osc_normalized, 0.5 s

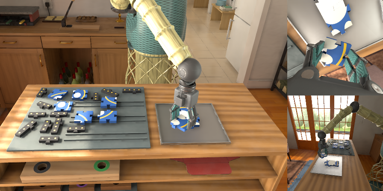R 837 109 81, 0 0 -100, 65 76 0, 70. Base. Camera 1680 -42 725, -85 -2 -53, -3 100 2

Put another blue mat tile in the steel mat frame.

[-0.027, 0.186, 0.003, -0.001, 0.005, -0.568, -0.17, 0.000, 0.000, 0.000]
